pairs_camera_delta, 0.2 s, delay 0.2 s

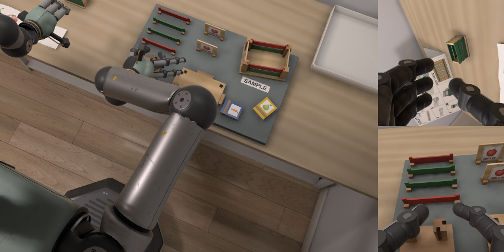R -114 -232 1212, 34 -59 73, 92 38 -12, 26, tips 0 -23 145, 23 102 129, 0 21 147, -23 102 129. L -397 -339 1144, 15 -55 82, -59 61 52, 17, tips 0 18 145, 23 -17 146, 0 -17 146, -23 -17 146. Base. Camera 1235, 0 -29 -96

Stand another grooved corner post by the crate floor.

R: position x=-2 y=+0 z=+6 rotation rx=+0.1 ry=-0.2 rz=-0.2 grip=+1 thumb thumb_x=+0 thumb_y=+0 thumb_z=+0 index index_x=+0 index_y=+0 index_z=+0 middle middle_x=+0 middle_y=-1 middle_z=-1 ring ring_x=+0 ring_y=+0 ring_z=+0 | L: position x=+0 y=+0 z=+0 rotation rx=+0.0 ry=+0.0 rz=+0.0 grip=+1 thumb thumb_x=+0 thumb_y=+0 thumb_z=+0 index index_x=+0 index_y=+0 index_z=+0 middle middle_x=+0 middle_y=+0 middle_z=+0 ring ring_x=+0 ring_y=+0 ring_z=+0 | base forward=+0 left=+0 turn_left=+0.0
